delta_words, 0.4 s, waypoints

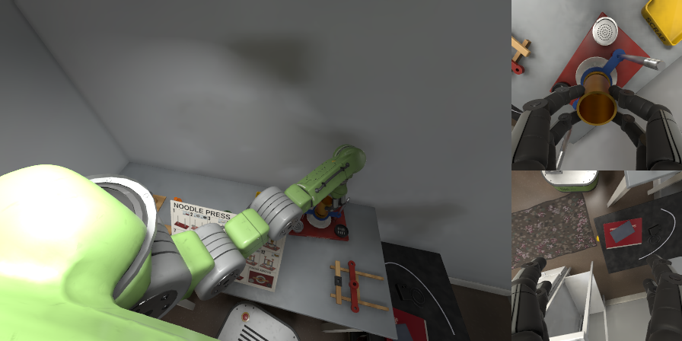R 574 611 -186, 0 100 0, 46 0 89, 126, tips 18 -74 147, 18 74 147, -18 74 147, -18 -74 147. L 283 694 415, 0 100 0, -50 0 87, 29, tips 19 22 146, 18 -23 146, -18 -24 146, -18 24 146. Base. Head 28 50. Camera 872, 0 77 64, 100 0 0

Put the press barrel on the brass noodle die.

R left 1 tipaway 0m500500500r500500500 L down 5 close 14t499484494i500524491m500525490r500475491 B500500500 E499500
